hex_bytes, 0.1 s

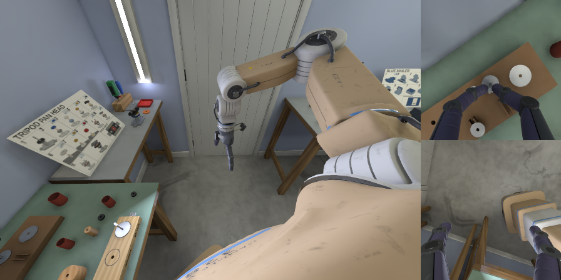R 56 457 394, 0 100 0, 37 0 -93, 126, tips 0 -74 146, 0 74 147. L -664 535 67, -24 96 14, 52 0 85, 5, tips 0 10 146, 0 -12 146. Base. Camera 615, 0 69 73, 100 0 0

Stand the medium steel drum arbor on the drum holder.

8008008008008008000008008008008008008008098017F0800800800FFB8007EF80180080F800800800800
